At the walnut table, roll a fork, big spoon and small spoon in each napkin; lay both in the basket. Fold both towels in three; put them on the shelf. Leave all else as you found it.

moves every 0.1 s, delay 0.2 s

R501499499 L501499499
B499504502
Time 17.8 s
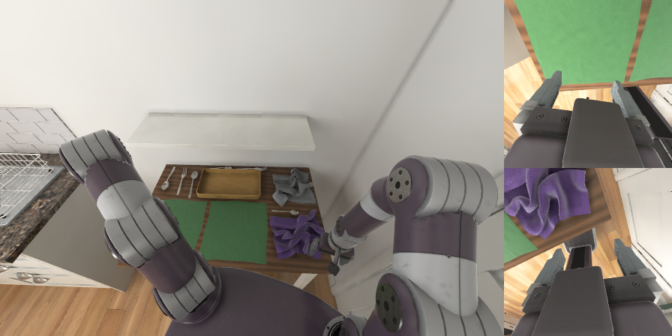C546 R563680308500600499595500468094e560555292 L400679344500600501595500470094e424562317 E518547

B498513509
B496525518
B493536526
B491546533
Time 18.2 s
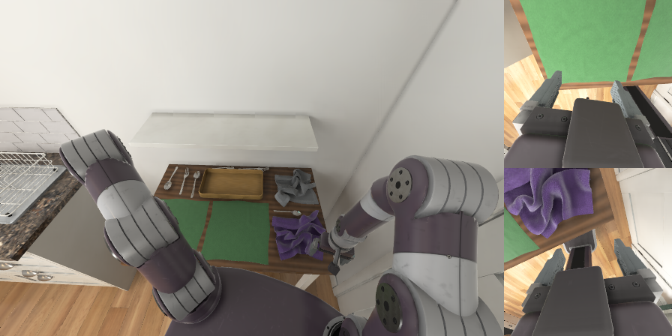C546 R562680308499600499595500468094e559555291 L399678344499600501595501470094e424562318 E518547

R496499499 B490554538
B489558541
L500499499 B488559542
B488558542
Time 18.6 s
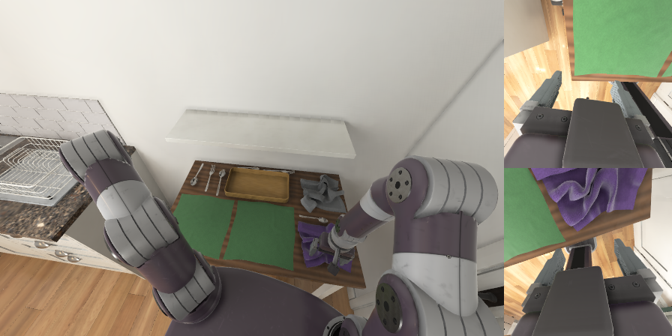C546 R563680308500600499595500468094e563555290 L400679344500600500595500470094e428562317 E518547

B489553539
B491547534
B493538527
B495528519
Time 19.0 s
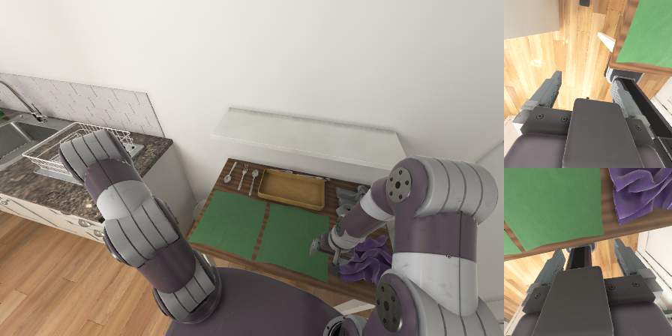C547 R564680308500600499595499468094e564555290 L401679344500600500595500470094e429562317 E518547

B497516511
hold
hold
hold
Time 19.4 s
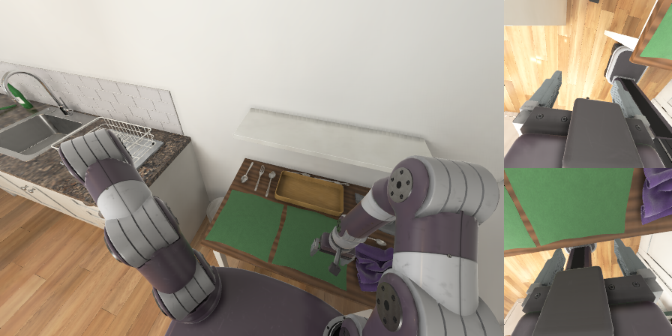C547 R564680308500600499595499468094e563555291 L401679344500600501595500469094e427562316 E518547

hold
hold
hold
hold
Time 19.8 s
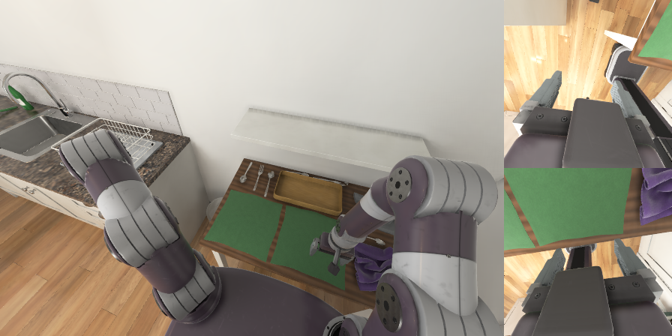C546 R563680308500600499595500468094e559555292 L400679344500600500595500470094e424562317 E518547

hold
hold
hold
E493502
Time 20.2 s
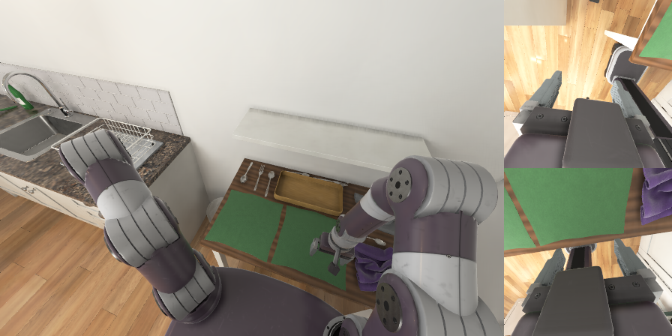C546 R563680308500600499595500468094e560555292 L400679344500600500595500470094e424562317 E518547

E473508
E448515
E432519
E438518
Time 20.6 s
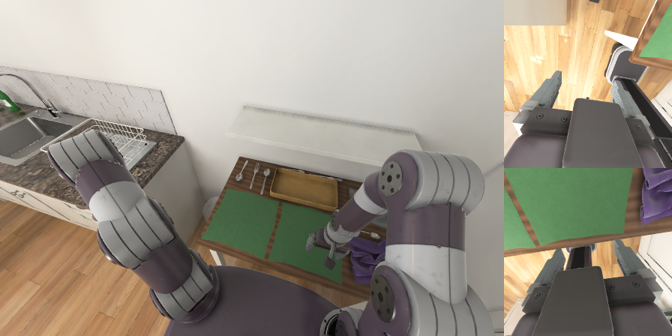C547 R558680312500600499597500474094e556554296 L394679338500600500597500475094e420562313 E514548

hold
hold
hold
hold
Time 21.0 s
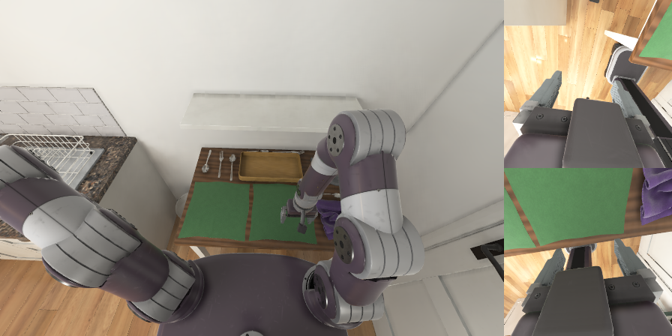C551 R538678325500600499600500498094e540553309 L372678312500600500600500499094e403561293 E501552

hold
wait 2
R503500501500498500500 L506499503
R507501504500496500495 L512500508501500500494
R511502508500493500500 L519500514502500500500
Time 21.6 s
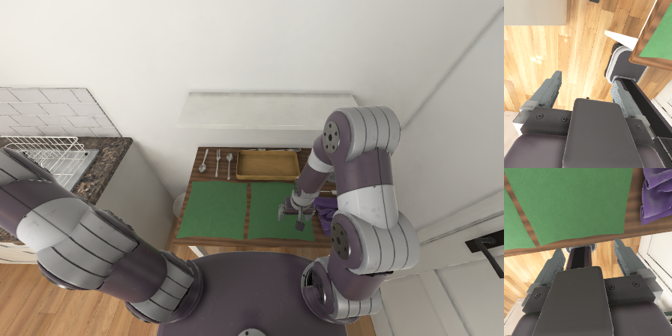C552 R537678326500600499600500499094e539553310 L371678311500600500600500500094e403561292 E500552

R514503511500490500496 L525501519502500500495
R517504513500488500500 L531501523502500500500
R518504514500486500495 L534501526503500500495
R519504515501486500500 L536502527503500500500
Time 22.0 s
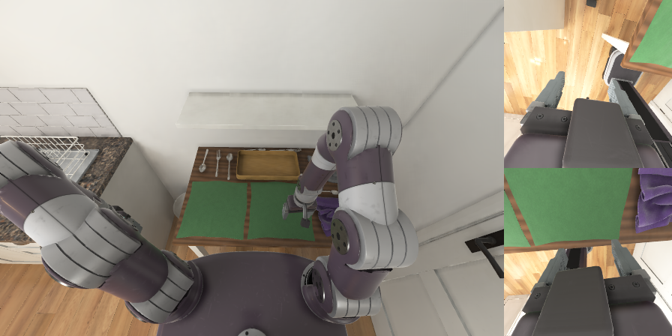C552 R541679329500600499600500509085e542555312 L379678317500600502600500500083e406560296 E500552

R519504515501486500495 L535502527503499500494
R519504515500486499500 L535501527503500499500
R518504515500486499496 L535501528504500499495
R518504514501486500500 L535502528
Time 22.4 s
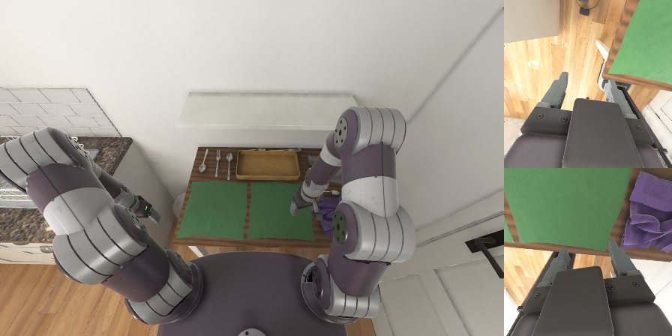C552 R549682336500600499595501530075e548558315 L393680328499600506600501501072e414560303 E500552

R519504514501486500495 L535501527503500500495
R519504515501486499500 L535501528504500500500
R518504515500486499495 L535501528504500499494
R518504515500487500500 L535502528503500499500
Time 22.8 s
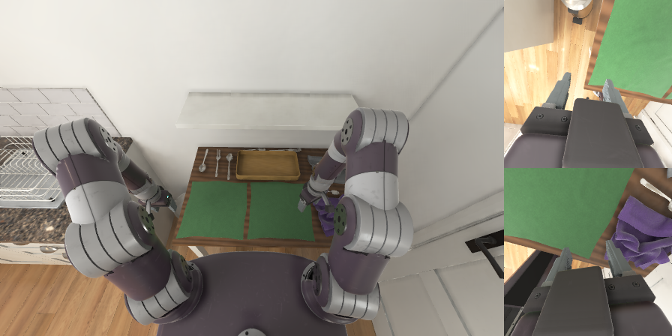C552 R556684343500600499587501550066e553561319 L408681341499600509600501501062e423560310 E500552

R517504515501487500496 L535502528503500499495
R518504515501486499500 L535501529504500499500
R518504514500486499495 L535501528504499500495
R518504514500486500500 L534501528503500500500
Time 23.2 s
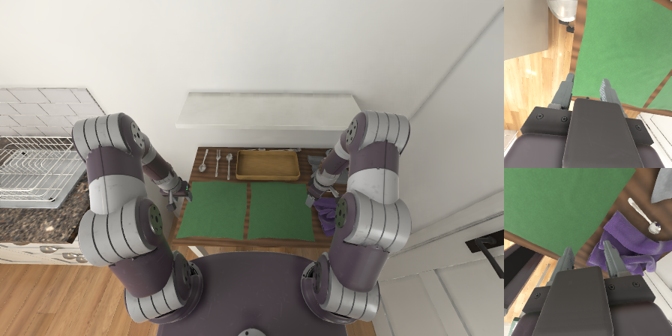C552 R564686350500600500574500567057e557565322 L424682353499599514600501501051e433562317 E500552

R518504514500486500495 L534502529503500499494
R517504515501486500500 L533504530504500499500
R517503515501486499496 L530506531504500500500
R517503515500486499500 L526509533504500500500
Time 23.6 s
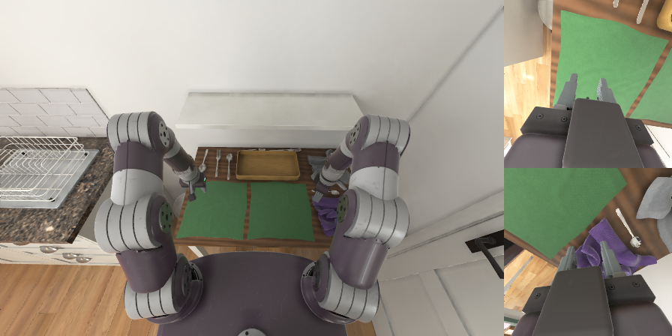C552 R572688356500600499558501582047e562570325 L438683365499598518600501502040e442565322 E500552

R517504515500486500495 L523512534504499500496
R518504515501486500500 L519515536505499499500
R517504514501487499495 L516517536506500499500
R517503514501487499500 L515518536506500500500
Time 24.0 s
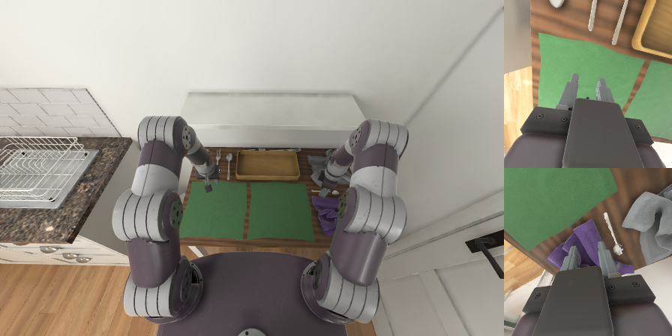C552 R579690364500600499539501592038e566575327 L450687379499597523600501502036e450572329 E500552

R517503515501486500497 L514518537505499500497
R515503513500487500500 L513517534505499500500
R513503511500489499500 L511515530505500500500
R510502508500492499500 L508511522504500500500
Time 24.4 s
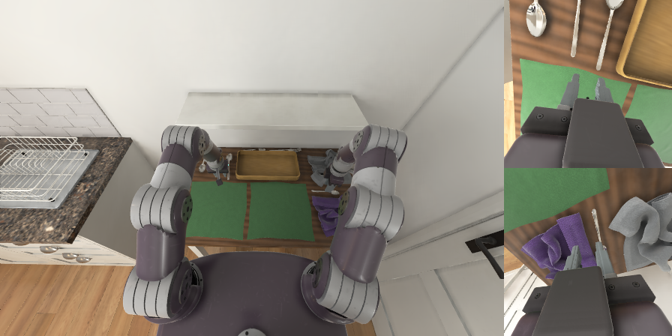C552 R587692370500600500518500598030e571581329 L458695395499596529600500503033e455585336 E500552

R506500505501495500500 L504506514
R502499502 L501502506502500500500
hold
L499499500
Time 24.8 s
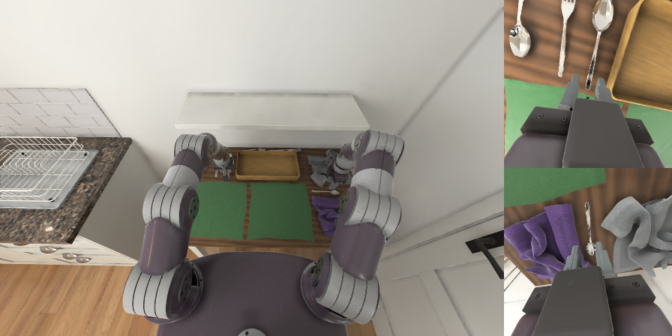C552 R592694374500600500506500600030e573585330 L462701405499594533600500504033e457595339 E500552

hold
hold
hold
R499498498 L499499498
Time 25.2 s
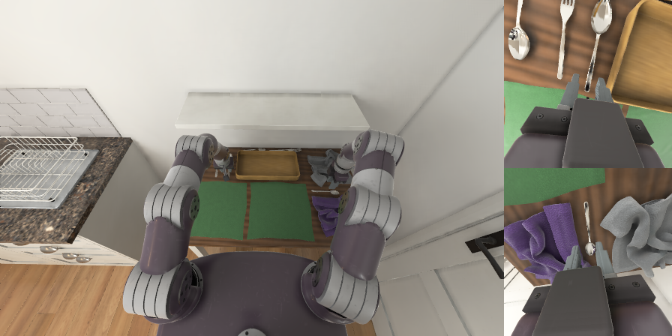C552 R592694375500600500505500600030e573585331 L462701406498594534600500504033e457595339 E500552

R498498498 L498498498
R498498498
hold
hold
hold
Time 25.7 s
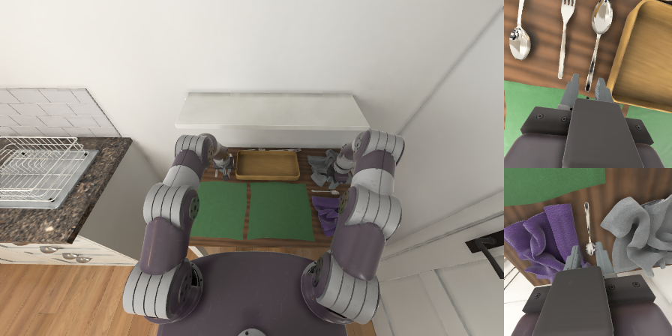C552 R592694374500600500506500600030e573585331 L461701406499594534600500504033e457595339 E500552

R500504499 L500501502
R500509500500501500500 L500504506
R500516501500502500500 L501507512
R500522501500503500500 L501509517
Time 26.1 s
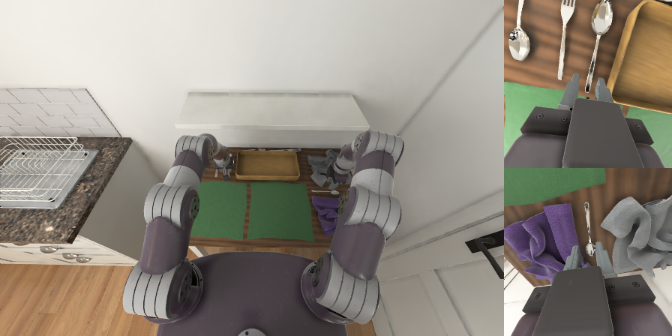C552 R592696375500600500506500600030e573587331 L462702408498594534600500504033e457597340 E500552

R500525501500503500500 L501511519
R500524501500503499500 L501510519
R500518500 L500507514
R500511499500501500500 L500504508
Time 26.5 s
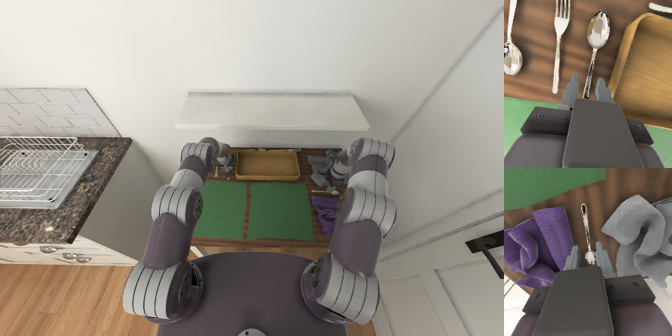C552 R592705375500600499510501600030e574594333 L462706415499594534600500504033e457605342 E500552

R500504499 L499501503
L499500500
hold
R499499499
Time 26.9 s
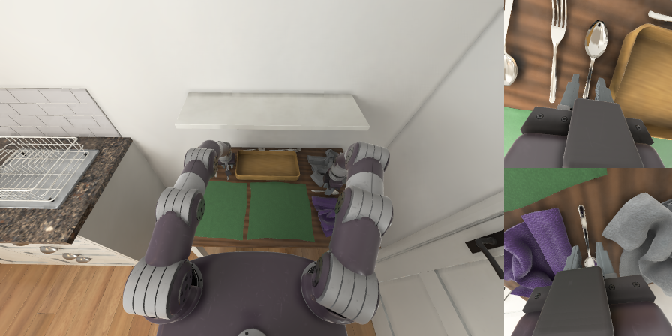C552 R592710375500600499511501599030e574599334 L462708418499594534600500503033e457612343 E500552

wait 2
R499500499 L500500500
R499501499 L500501500
R499501499501501500500 L499501500
R499502499 L499501501
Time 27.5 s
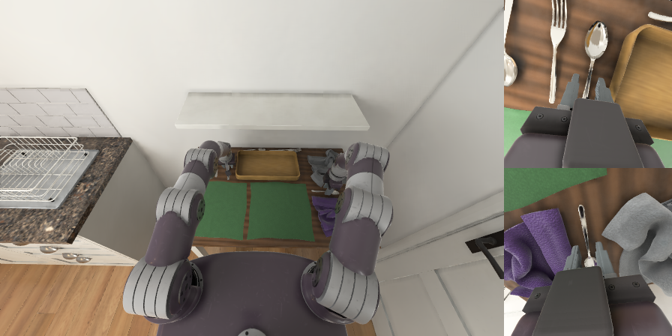C552 R592710375500600499511501599030e574599334 L463708419499594534600500503033e457613343 E500552

R499502499 L499502501500500499500
R499503499 L499503501
R500503500 L499503501
R499503499 L499502501
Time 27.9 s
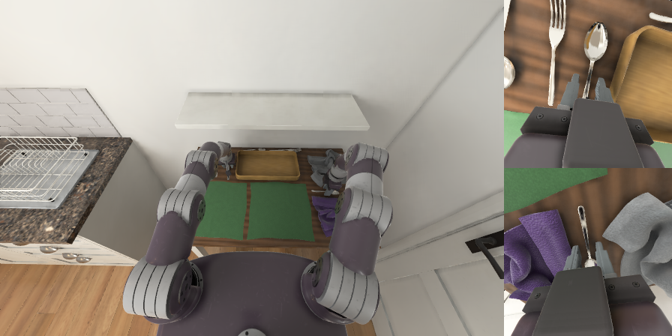C552 R592712375500600500512500599030e574600334 L463709419499594534600500504033e457615343 E500552

R499502499 L499502501
R499502499501500499500 L499502501
R499502499 L500502500
R499501498
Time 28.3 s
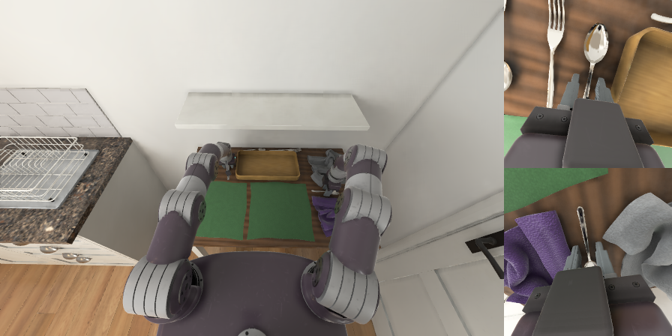C552 R592713375500600500512500599030e575602335 L462711420499594534600499503033e457618343 E500552

L499500500
hold
R499499499
hold
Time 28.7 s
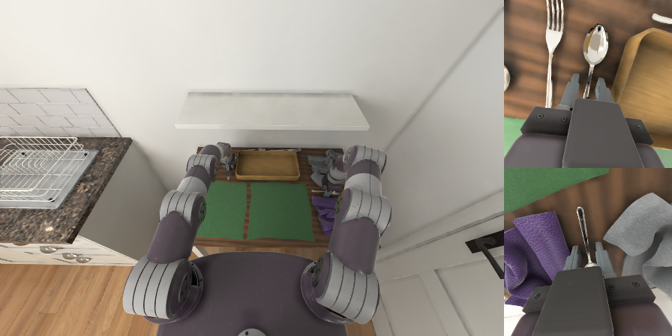C552 R592714375500600501512499599030e574602335 L463712421499594534600499503033e457620343 E500552

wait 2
R499499499500500500495 L500499498500500500495
hold
R499499500500500500495 L499499498500500500495
hold
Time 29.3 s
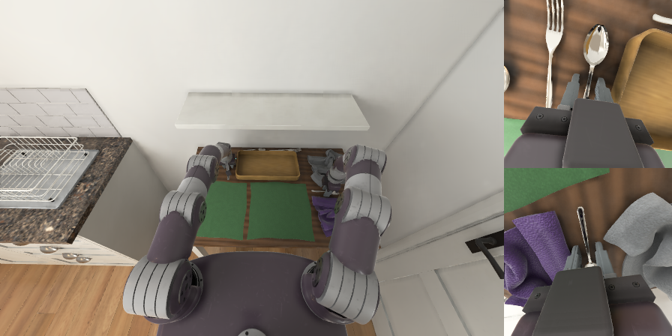C552 R592714375500600501512499599024e574602335 L463712421499594534600500503028e457620343 E500552

R499499499500500500495 L499499499500500500495
hold
R500499499500500500495 L499499499500500500495
hold
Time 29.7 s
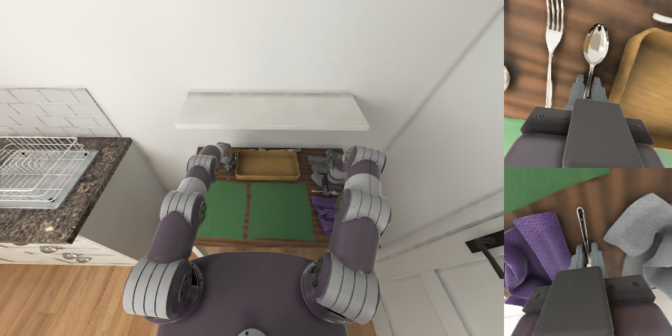C552 R592714376500600500512500599015e574602335 L463712421499594534600500503018e457620343 E500552

R499499499500500500497 L499499499500500500496
hold
L500498499501500500497
hold
